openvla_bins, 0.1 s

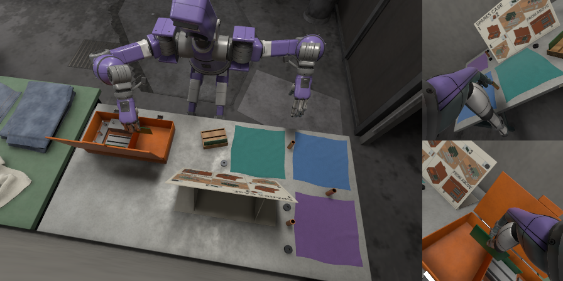R -309 -56 931, 1 52 86, 11 85 -51, 0, tips 16 41 123, 20 54 125, 4 51 124, -12 48 121. L 362 -164 987, -1 46 89, 4 -89 46, 96, tips 15 12 123, 21 -106 124, 4 -106 125, -13 -107 122. Base. Camera 955, 1 -46 -89

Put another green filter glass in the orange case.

111 129 127 128 130 131 0 128 128 128 128 128 128 128 128 128 128 128 128 128 128 128 128 128 128 255 128 128 128 128 128 128 128 128 128 128 128 128 128 128 128
